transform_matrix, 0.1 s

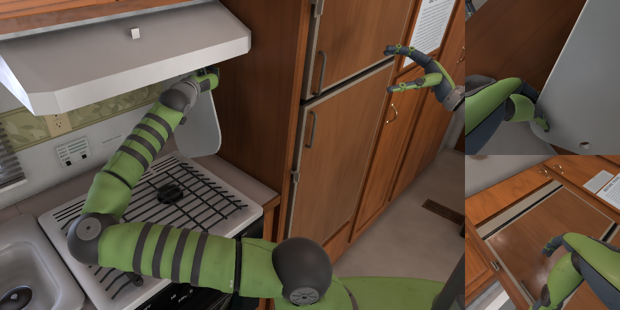R 489 -29 464, 18 98 6, 90 -19 40, 118, tips 15 -28 141, 23 110 144, 6 110 144. L 674 489 389, 95 30 4, -30 95 -1, 3, tips 12 -34 146, 24 -51 143, 7 -54 145. Camera -358 355 783, 82 2 -57, 2 -100 0
right matrix: -0.405 0.896 0.184 0.489 0.024 -0.191 0.981 -0.029 0.914 0.402 0.055 0.464; gripper: 0.118; thumb: 0.015 -0.028 0.141; index: 0.023 0.110 0.144; middle: 0.006 0.110 0.144
left matrix: 0.045 -0.304 0.952 0.674 -0.001 0.953 0.304 0.489 -0.999 -0.014 0.043 0.389; gripper: 0.003; thumb: 0.012 -0.034 0.146; index: 0.024 -0.051 0.143; middle: 0.007 -0.054 0.145

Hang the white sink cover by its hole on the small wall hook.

right matrix: -0.404 0.896 0.184 0.489 0.023 -0.191 0.981 -0.029 0.914 0.401 0.056 0.464
left matrix: 0.067 -0.280 0.958 0.699 -0.007 0.960 0.281 0.471 -0.998 -0.026 0.062 0.392; gripper: 0.000; thumb: 0.015 -0.077 0.136; index: 0.017 -0.023 0.128; middle: 0.005 -0.035 0.134
